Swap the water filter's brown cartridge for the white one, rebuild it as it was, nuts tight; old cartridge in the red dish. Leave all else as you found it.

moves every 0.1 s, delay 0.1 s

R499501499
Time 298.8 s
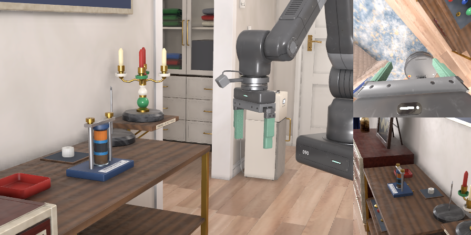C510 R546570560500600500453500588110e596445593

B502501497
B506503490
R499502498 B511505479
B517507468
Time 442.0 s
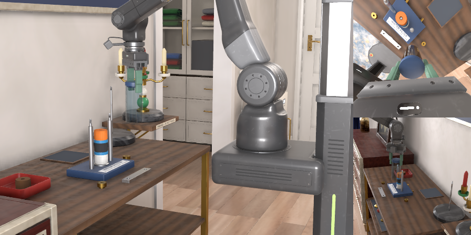C510 R463551677500600500456500590057e528439629

R470464474
R467470472
R466484472
R469500474
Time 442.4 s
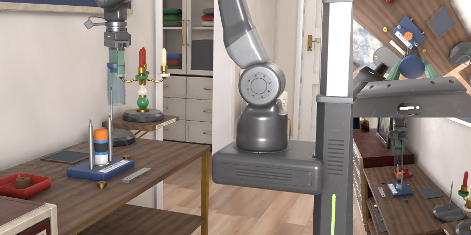C510 R449537665500600500456500590057e529438624

R476521479
R484536485
R492539492
R498532497
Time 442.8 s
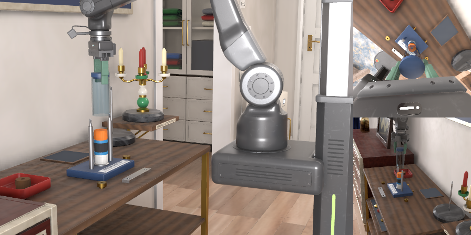C510 R440545658501600500456500590057e519441622

R501520499
R502511500
R502504500
hold
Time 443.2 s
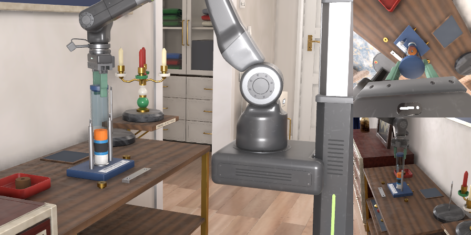C510 R439555657500600500456500590057e514444623

R501500499
hold
R501502500
R502512500
R502524500
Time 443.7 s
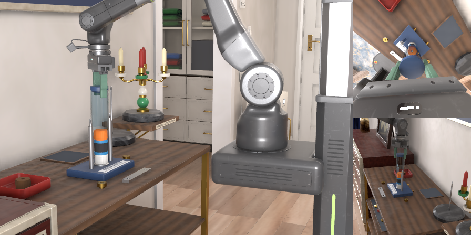C510 R439556657500600500456500590057e514444623

R502533499
R501537499
R502538499
R501537500
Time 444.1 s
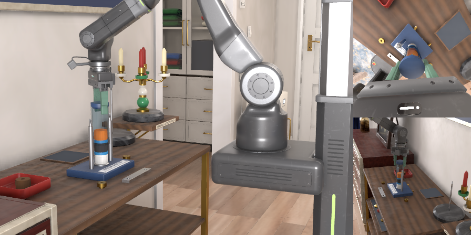C510 R439570657500600500456500590057e507448625

R501532500
R502526500
R502517499
R501511499
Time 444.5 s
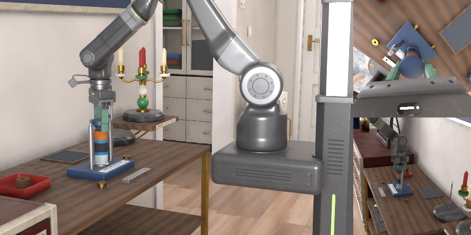C510 R439583657500600500456500590057e499454626

R501506499
hold
hold
R501505500
R501508500
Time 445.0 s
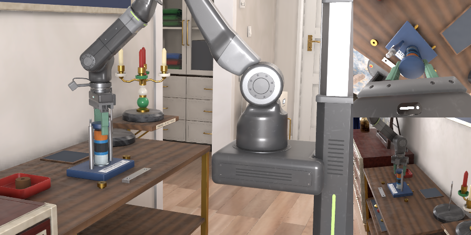C510 R439585657500600500456500590057e498455627

hold
hold
R501503499
R501501499501500500517
hold
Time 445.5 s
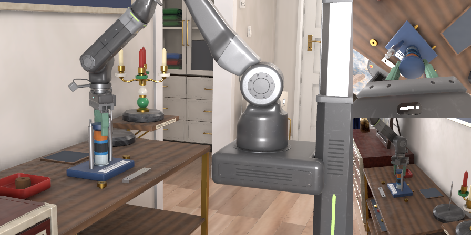C510 R439585657500600500456500590057e497455627

hold
hold
hold
hold
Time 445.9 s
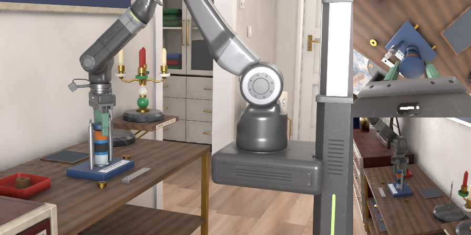C510 R439585657500600500456500590073e497455627

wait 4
R502500500
hold
hold
R501500500
hold
R501498500
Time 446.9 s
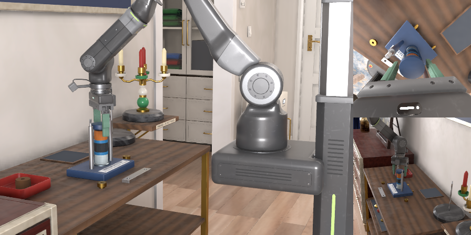C510 R439585657500600501456500590074e497455627

R501487500
R502474499500499500500
R504468498500496500500
R508470496500493500468
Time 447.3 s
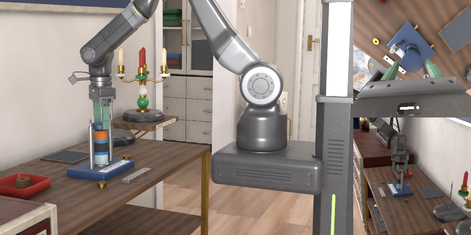C510 R439578657500600501455500589074e501453626

R522479490500488500500
R537490483500484500500
R544505479500483500500
R544519478500482500500
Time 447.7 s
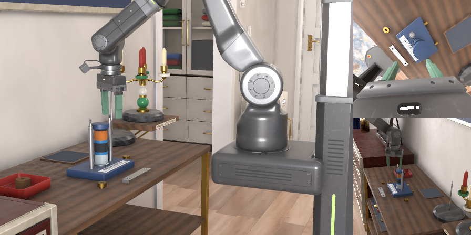C510 R448570653500600501441499581074e512445622

R539534481500482500500
R532543485500483500500
R522549490500483500500
R514551493500482500500
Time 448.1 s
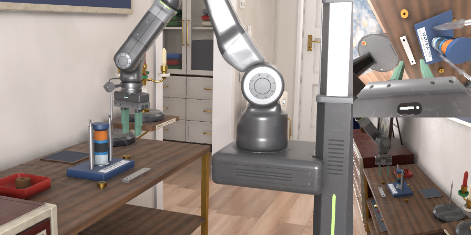C510 R465586645499600501420499560042e512445620

R508544496500484500500
R505534498500487500500
R503522499500492500500
R502512500
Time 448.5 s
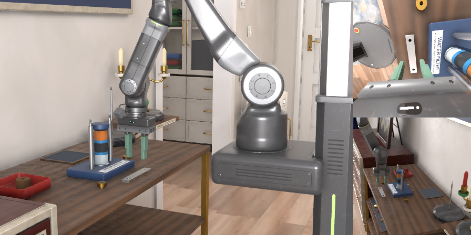C510 R468601644500600500409499542042e497455622

R501505500
hold
hold
hold
R501509500
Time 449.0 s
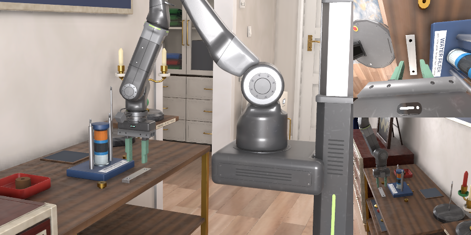C510 R468605644500600500408500540042e494457622

R501518500
R501523499
R500522499500500500500
R501518499
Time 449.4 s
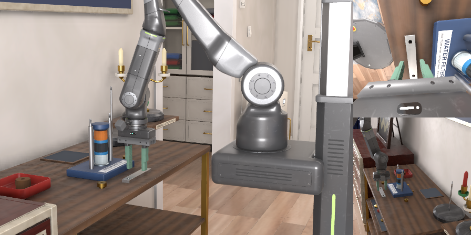C510 R468611644500600500408500540042e489462623

R501512500
R502506500
hold
hold
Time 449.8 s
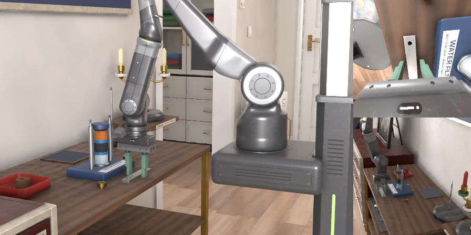C510 R468616644500600500408500540042e485466624

hold
R501500500500500500460
R501500500500500500460
R501501499500500500460
R501501499
R501501500500500500460
hold
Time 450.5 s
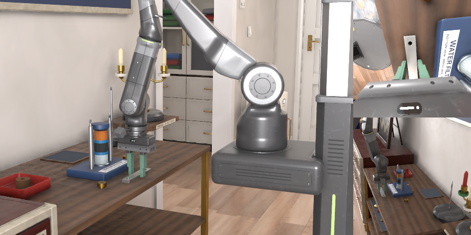C510 R468616644500600500408500540025e485466624

hold
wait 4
R501487499
R500473500
R498459501
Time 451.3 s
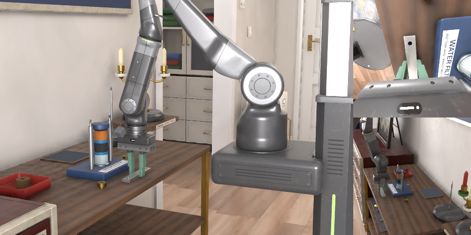C510 R468614644500600500408500540025e486465623

R495452503
R490448505
R485449506
R480452509
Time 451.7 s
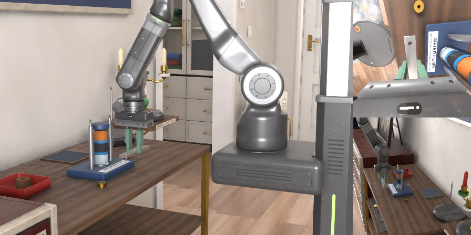C510 R466597645500600500408500540025e503451622

R476454511
R471458513
R467462515
R464470516
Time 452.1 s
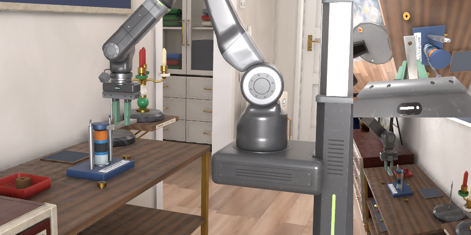C510 R455574650500600500408500540025e514444621

R465479515
R474493512
R484505507
R493509503
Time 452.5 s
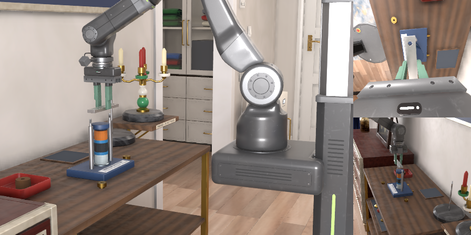C510 R441565655500600500408500540025e510446624

R499508501
R502505500
hold
hold
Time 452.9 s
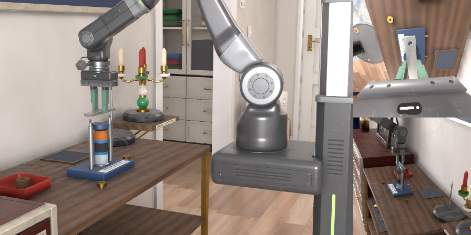C510 R438568657500600500408500540025e507448624

R501500499
R501501499
R501504499
R501508499
R501509499
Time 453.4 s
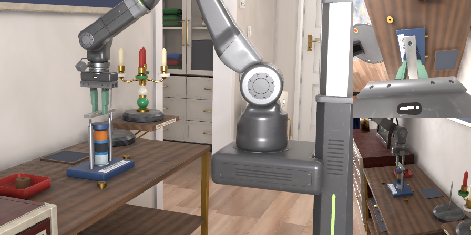C510 R438569657500600500408500540025e507449624

R501508499
R502505500
hold
hold
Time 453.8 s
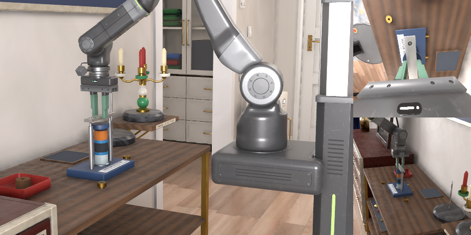C510 R438572657500600500408500540025e505450625

R501500499
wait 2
R501503500
R501506500
R502507499
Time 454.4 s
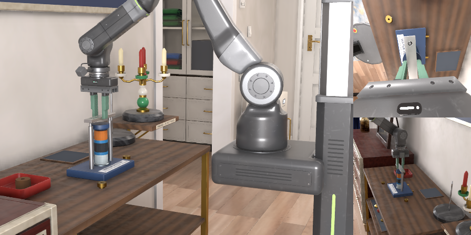C510 R438572657500600500408500540025e504450625

R502506499
R502505499
hold
hold
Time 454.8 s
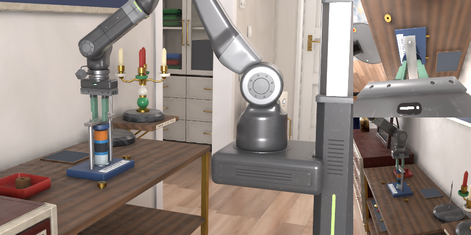C510 R438574657500600501408500540025e503451625

R502505499
R502507499
R502507499
hold
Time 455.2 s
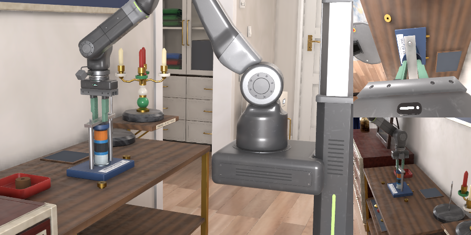C510 R438575657500600501408500540025e503451625

hold
R502508500
hold
R502509500
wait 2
R502505499
R502502499
